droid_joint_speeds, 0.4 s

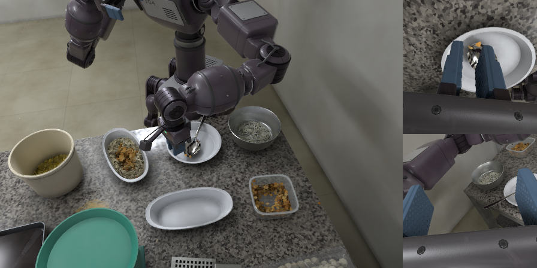R joints 74 16 -19 133 -111 66 20, 474 98 1191, -2 100 -6, 97 0 -22, 94. L joints 68 77 -38 92 -97 93 7, 695 418 917, 0 0 -100, -37 -93 0, 18. Torso joints 138. Camera 1116 798 1594, -55 -38 -74, -55 84 -2

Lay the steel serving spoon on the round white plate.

[0.00, 0.00, 0.00, 0.00, 0.00, 0.00, 0.00, 0.00, 0.07, -0.30, -0.16, -0.02, -0.21, -0.08, -0.24, 0.81, 0.000]
